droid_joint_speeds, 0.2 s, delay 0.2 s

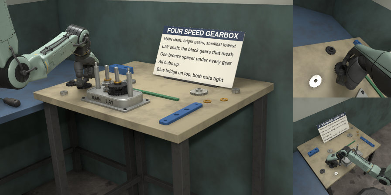R joints -16 3 100 15 -69 -13, 545 217 18, -6 10 -99, 86 52 0, 10, tips 23 36 129, 24 74 131, 8 54 76, -13 51 68. Torso joints 690. Base. Camera -426 -1104 494, 67 67 -32, 69 -72 -6

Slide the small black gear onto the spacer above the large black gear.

[0.23, 0.09, 0.55, 0.12, -0.67, -0.07, 1.00, 0.000, 0.000, 0.000, 0.000, 0.000, 0.000, 0.000, 0.000, 0.000, 0.000, 0.000, 0.000, 0.000, 0.000, 0.000, 0.00]
